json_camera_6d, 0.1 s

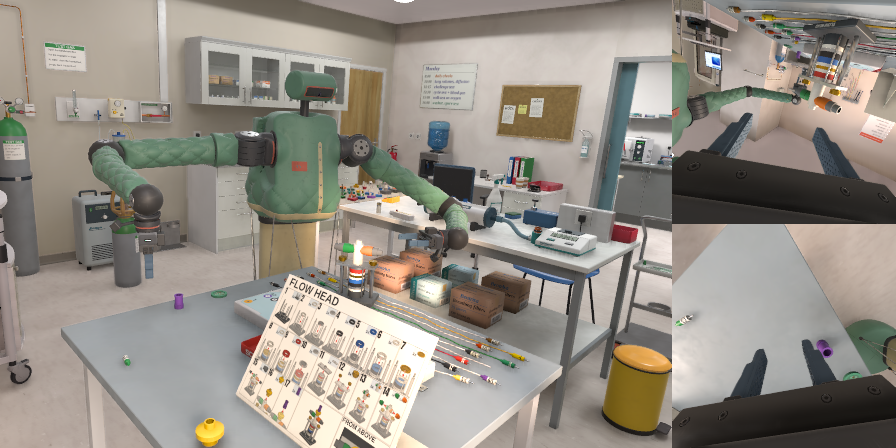R -536 135 1399, -5 97 23, -35 -24 91, 47. L 260 59 1791, -96 2 -29, 29 24 -93, 80. Base. Camera 642, 5 -97 -23
{"right": {"position": [-0.536, 0.135, 1.399], "rotation": [-0.936, 0.036, -0.350, -0.348, -0.236, 0.907], "gripper": 0.047}, "left": {"position": [0.260, 0.059, 1.791], "rotation": [-0.056, 0.970, 0.235, 0.286, 0.241, -0.928], "gripper": 0.080}, "base": [0.000, 0.000, 0.000]}

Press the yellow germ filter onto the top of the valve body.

{"right": {"position": [-0.537, 0.135, 1.399], "rotation": [-0.936, 0.036, -0.350, -0.348, -0.236, 0.907], "gripper": 0.047}, "left": {"position": [0.260, 0.058, 1.791], "rotation": [-0.055, 0.971, 0.234, 0.286, 0.240, -0.928], "gripper": 0.080}, "base": [0.004, -0.038, 0.061]}
